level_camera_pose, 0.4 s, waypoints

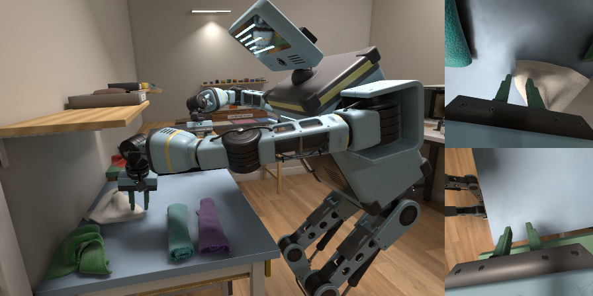R -104 283 1087, 7 93 -37, -98 0 -19, 30. L -285 372 754, -16 97 21, -98 -12 -19, 30. Base. Camera 1162, -1 25 97, 100 5 0
R474571522507593463402500481030 L429593439484597521402488481030 B500500500

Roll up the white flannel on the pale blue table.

L428597439484596521403488481030
